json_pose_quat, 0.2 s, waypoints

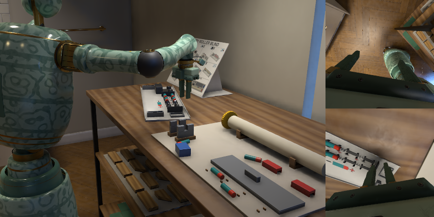R 444 -513 83, 0 0 -100, -15 -99 0, 24. L 361 381 128, 0 0 -100, 0 -100 0, 110. Base. Camera -699 -1231 442, 77 56 -30, 59 -81 -1
{"right": {"position": [0.444, -0.513, 0.083], "rotation": [0.002, -0.997, 0.077, -0.002], "gripper": 0.024}, "left": {"position": [0.361, 0.381, 0.128], "rotation": [0.000, 1.000, 0.000, 0.000], "gripper": 0.110}, "base": [0.000, 0.000, 0.000]}

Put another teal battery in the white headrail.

{"right": {"position": [0.412, -0.576, 0.088], "rotation": [0.001, -0.966, 0.257, -0.002]}}
